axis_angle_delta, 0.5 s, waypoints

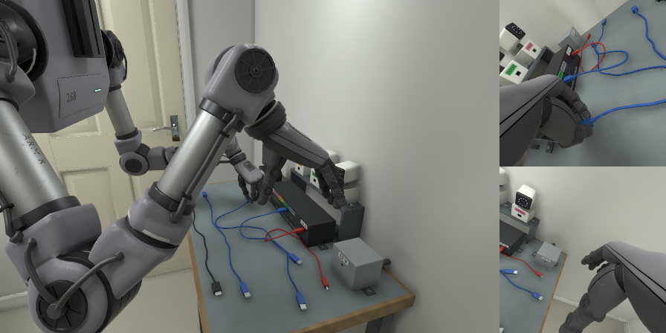R 489 -226 296, 0 0 -100, 100 0 0, 96, tips 15 -12 123, 26 105 124, 5 106 125, -16 106 122, -40 102 103. L 464 241 42, 9 3 -100, -65 76 -4, 9, tips 14 -33 124, 21 -56 126, 5 -57 125, -12 -43 55, -28 -39 51. Base. Camera 362 -621 514, 11 92 -37, 99 -11 0

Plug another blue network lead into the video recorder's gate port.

right position: 0.0 0.0 0.0; rotation: 0.94 0.26 0.20 0.1
left position: 1.3 -6.2 2.0; rotation: -0.02 -0.01 -1.00 22.6; gripper: 0.0; thumb: 0.7 -3.6 -1.7; index: -0.2 2.3 -1.1; middle: 0.0 1.6 -0.9; ring: 0.0 0.1 0.1; little: 0.0 -0.1 0.0
base: 0.0 0.0 0.0
